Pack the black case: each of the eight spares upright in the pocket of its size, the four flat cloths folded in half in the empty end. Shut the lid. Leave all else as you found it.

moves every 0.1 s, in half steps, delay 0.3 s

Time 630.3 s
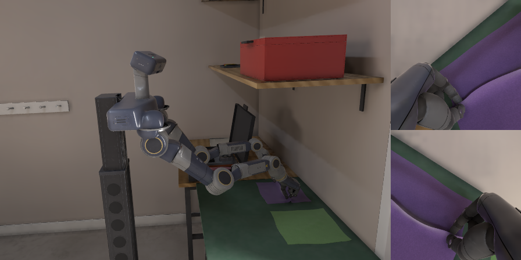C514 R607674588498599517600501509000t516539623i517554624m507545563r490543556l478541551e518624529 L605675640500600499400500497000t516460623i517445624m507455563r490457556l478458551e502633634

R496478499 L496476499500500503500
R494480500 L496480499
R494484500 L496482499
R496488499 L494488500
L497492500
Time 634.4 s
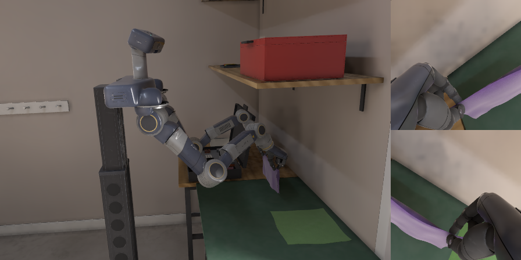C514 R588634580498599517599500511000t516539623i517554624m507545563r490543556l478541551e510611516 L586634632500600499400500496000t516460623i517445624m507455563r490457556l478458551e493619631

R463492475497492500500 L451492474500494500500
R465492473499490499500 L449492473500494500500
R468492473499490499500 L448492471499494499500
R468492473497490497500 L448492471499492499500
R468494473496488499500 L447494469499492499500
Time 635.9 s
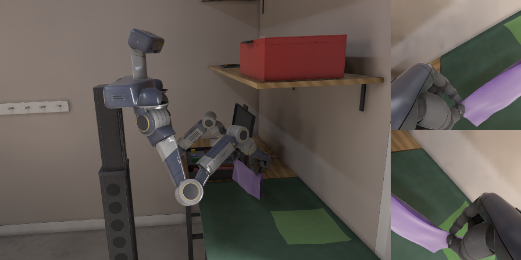C514 R563629557501600509590495542000t516539623i517554624m507545563r490543556l478541551e489621501 L544629606506600497403505475000t516460623i517445624m507455563r490457556l478458551e466632627

R494498495499496499500 L485498489
L494498497
hold
hold
hold
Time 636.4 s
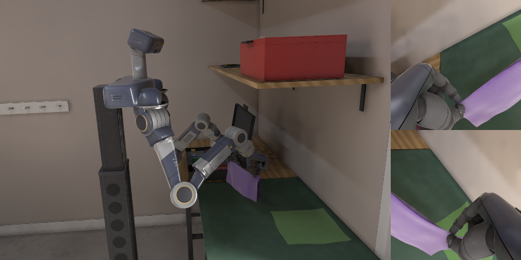C514 R560629552503600507587494549000t516539623i517554624m507545563r490543556l478541551e484623499 L537629600507600497405505469000t516460623i517445624m507455563r490457556l478458551e463633626

hold
hold
hold
hold
hold
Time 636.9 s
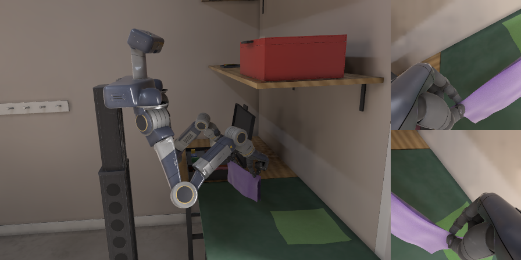C514 R560629553502600507587494549000t516539623i517554624m507545563r490543556l478541551e484623499 L537629600506600497405505469000t516460623i517445624m507455563r490457556l478458551e463633626

hold
hold
hold
hold
hold
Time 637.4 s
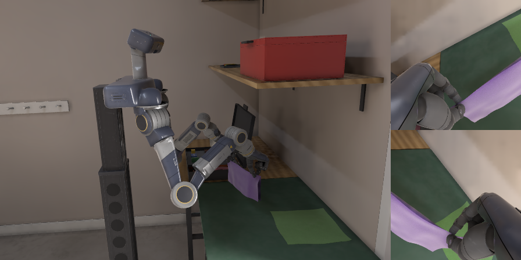C514 R560629553502600507587494549000t516539623i517554624m507545563r490543556l478541551e484623499 L537629600506600497405505469000t516460623i517445624m507455563r490457556l478458551e463633626

L497500503
hold
hold
hold
hold
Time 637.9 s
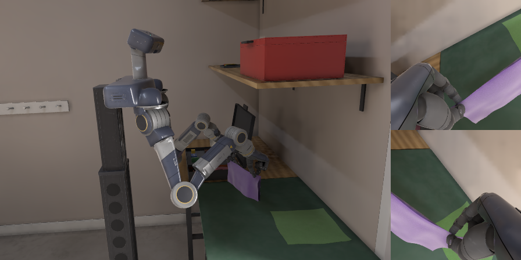C514 R560629553502600507587494549000t516539623i517554624m507545563r490543556l478541551e484623499 L537629600506600497405505469000t516460623i517445624m507455563r490457556l478458551e463633626

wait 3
B500500501
B500500507
B500500518
R497498503 L499498501 B500500530
B500500541
B500500551
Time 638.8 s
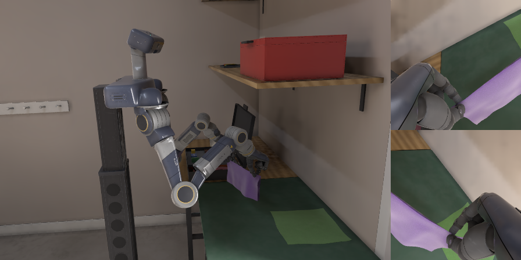C514 R561629554502600507586494551000t516539623i517554624m507545563r490543556l478541551e485623499 L537629601506600497405505468000t516460623i517445624m507455563r490457556l478458551e462633627

B500500559
B500500566
B500500572
B500500575
B500500577
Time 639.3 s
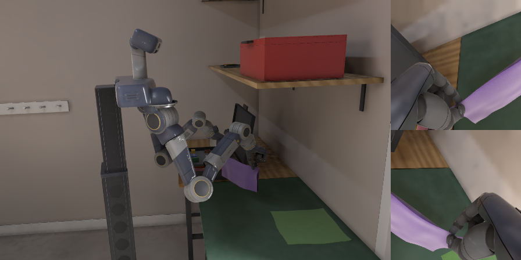C514 R563629578501600508575494566000t516539623i517554624m507545563r490543556l478541551e497623509 L531629620507600498413505451000t516460623i517445624m507455563r490457556l478458551e454633631

B500500576
B500500574
B500500570
B500500565
B500500557
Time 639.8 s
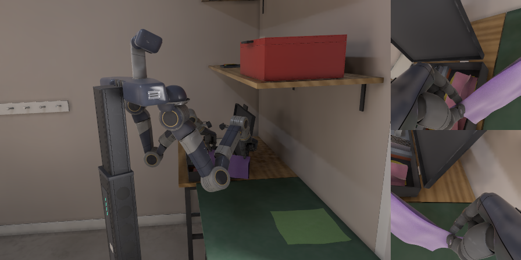C514 R558629616499600507554494584000t516540623i517554624m507545563r490543556l478541551e515623530 L516629647507600500430505428000t516460623i517445624m507455563r490457556l478458551e439633635

B500500548
B500500537
B500500526
B500500514
hold
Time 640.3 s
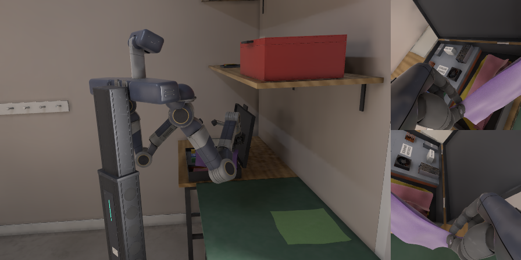C514 R547629642497600507534494594000t516540623i517554624m507545563r490543556l478541551e524623551 L499629664507600502448505415000t516460623i517445624m507455563r490457556l478458551e426633635

hold
hold
hold
hold
hold
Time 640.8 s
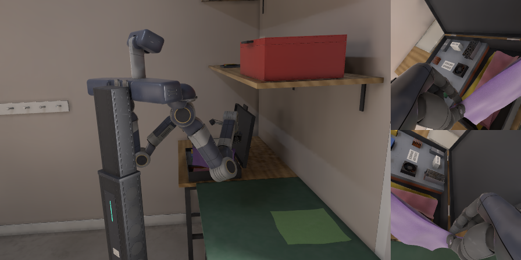C514 R544629646497600507530494595000t516540623i517554624m507545563r490543556l478541551e525623556 L496629666507600502451505413000t516460623i517445624m507455563r490457556l478458551e423633635

hold
hold
hold
hold
hold
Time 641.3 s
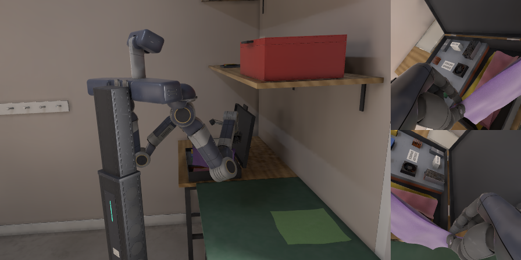C514 R544629646497600507531494595000t516540623i517554624m507545563r490543556l478541551e525623555 L496629666507600502451505413000t516460623i517445624m507455563r490457556l478458551e423633635

hold
R501498496500494500500 L498500487500494500500
R505500494501488499500 L497502473500490500500
R510502495501482499500 L500504462503484500500
R511506497501478499500 L499506456503480500500
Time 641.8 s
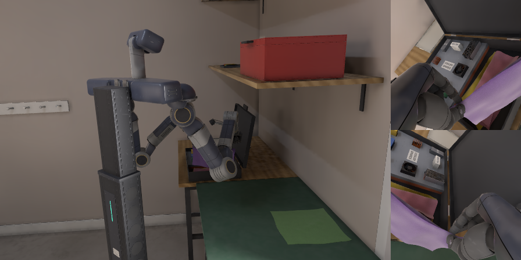C514 R544629646497600507530494595000t516540623i517554624m507545563r490543556l478541551e525623555 L496629666507600502451505413000t516460623i517445624m507455563r490457556l478458551e423633635

R511510499501476499500 L501510457503480500500
R509514505503476497500 L500516462503480500500
R505524510503478497500 L500524467503482500500
R502532515503480497500 L499532475503484500500
R499532518501482496500 L499534486501486501500
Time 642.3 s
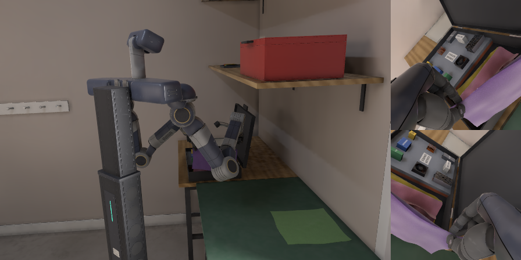C514 R548631646497600507511493599000t516540623i517554624m507545563r490543556l478541551e527622554 L496631655507600505466507406000t516460623i517445624m507455563r490457556l478458551e424633633

R498528523500486497500 L499530499499488501500
R499526528499490499500 L498526511497490500500
R496524537497492500500 L497524521497490500500
R496522540497494500500 L496522526497492500500
R496520540496494499500 L496522529494494500500
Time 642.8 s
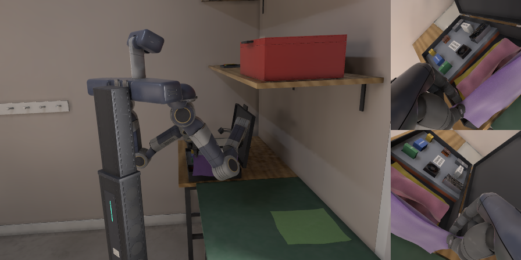C514 R549639651498600508494492600000t516540623i517554624m507545563r490543556l478541551e528621555 L496639651505600507480508402000t516460623i517445624m507455563r490457556l478458551e423633632

R493520537496494499500 L494522530494496500500
R493520534496496499500 L494522530494496500500
R495522536496498499500 L496522529496496499500
R495520536496498499500 L494522530494496500500
R495518533496498499500 L494518530
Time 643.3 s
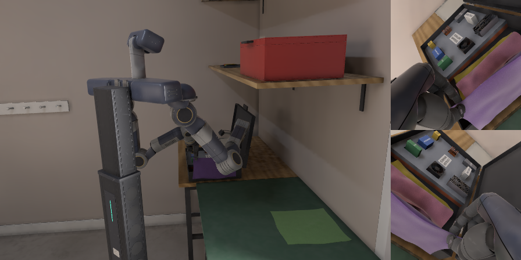C514 R548646661497600503488496599000t516540623i517554624m507545563r490543556l478541551e532618563 L496646659504600503486504401000t516460623i517445624m507455563r490457556l478458551e421633632

R496516529496498499500 L496514526497498500500
R497510521 L497512519497498500500
R496506513499500499500 L496508513497498500500
R497502506 L497502506
hold
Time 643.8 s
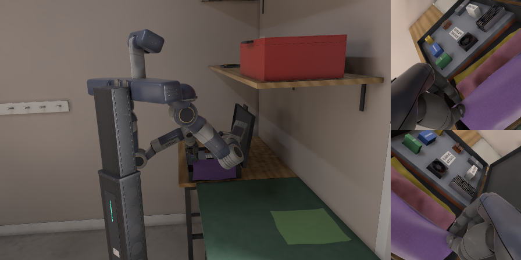C514 R548651670498600499486501599000t516540623i517554624m507545563r490543556l478541551e535614572 L495651666503600499489499401000t516460623i517445624m507455563r490457556l478458551e420634633

hold
hold
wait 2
R496504507 L496504507
R497508516499500499500 L495510517499500499500
R496514526496500499500e508482526 L494516527497500500500
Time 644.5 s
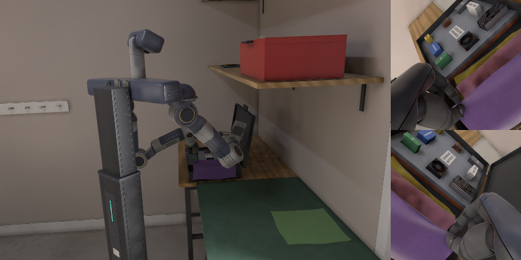C514 R547652671498600498486502599000t516540623i517554624m507545563r490543556l478541551e535613573 L495652668503600498489498401000t516460623i517445624m507455563r490457556l478458551e420634633

R495518533 L495518533496502502500
R496518534499500499500 L496518534496502499500
R495516533499500499500 L495516533496500499500
R496512531496500499500 L493514531497500500500
R494512530496500499500 L496512531497500500500
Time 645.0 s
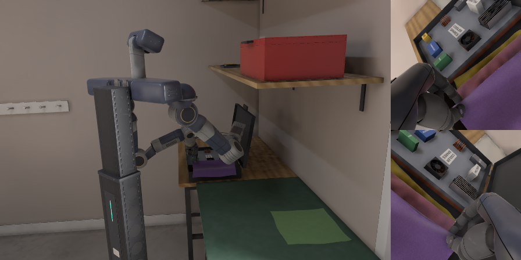C514 R547656678499600496486504599000t516540623i517554624m507545563r490543556l478541551e536611579 L495655674503600495488496401000t516460623i517445624m507455563r490457556l478458551e419634633

R496510529 L497512530497500500500
R496512529499500499500 L496512529497500500500
R496512526496500499500 L495512523497500500500
R495512520 L495514520
R497514519499500499500 L497516519499500499500
